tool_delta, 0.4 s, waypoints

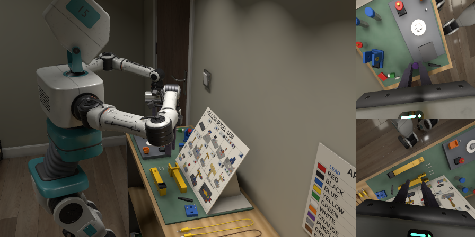R -12 750 1375, 0 100 0, 30 0 95, 40. L -87 809 1782, 1 100 1, -100 1 -5, 21. Base. Camera 1706, 1 40 91, 100 -3 0

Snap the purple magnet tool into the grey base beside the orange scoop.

R500500500 L650551498499501501489 B500500500
